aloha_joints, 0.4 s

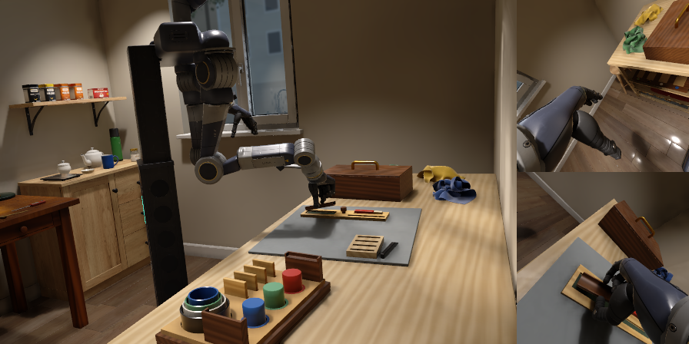R joints 65 -9 -38 99 31 -77 -78, 394 -217 39, 8 -4 -100, 70 72 3, 16, tips 17 25 106, 17 68 109, 6 45 62, -10 43 56, -22 42 51. L joints 39 7 6 141 19 -114 -18, 306 335 264, 0 0 -100, -97 -25 0, 96, tips 15 12 123, 21 -106 124, 4 -106 125, -13 -107 122, -28 -104 102. Torso joints 687. Base. Camera -220 -1501 432, 29 94 -18, 95 -31 -9
[0.674, 0.115, 0.113, 2.467, 0.330, -1.988, -0.312, 1.00, 0.015, 0.012, 0.123, 0.021, -0.106, 0.124, 0.004, -0.106, 0.125, -0.013, -0.107, 0.122, -0.028, -0.104, 0.102, 1.142, -0.151, -0.668, 1.725, 0.541, -1.352, -1.368, 0.17, 0.017, 0.025, 0.106, 0.017, 0.068, 0.109, 0.006, 0.045, 0.062, -0.010, 0.043, 0.056, -0.022, 0.042, 0.051, 0.687, 0.000, 0.000, 0.000]

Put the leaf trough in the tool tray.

[0.674, 0.115, 0.113, 2.467, 0.330, -1.988, -0.312, 1.00, 0.015, 0.012, 0.123, 0.021, -0.106, 0.124, 0.004, -0.106, 0.125, -0.013, -0.107, 0.122, -0.028, -0.104, 0.102, 1.138, -0.151, -0.670, 1.701, 0.542, -1.327, -1.375, 0.02, 0.016, 0.029, 0.105, 0.019, 0.060, 0.105, 0.006, 0.045, 0.062, -0.011, 0.043, 0.056, -0.022, 0.042, 0.051, 0.687, 0.000, 0.000, 0.000]
